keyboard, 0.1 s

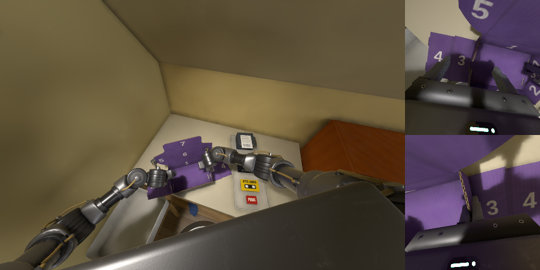R 21 858 411, -7 96 26, 96 0 28, 2. L -212 761 307, -7 91 41, 96 -5 27, 97. Base. Camera 875, 0 78 63, 100 0 0

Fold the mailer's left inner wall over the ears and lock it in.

R> x2 L> a22 f4 s6 l1 x33
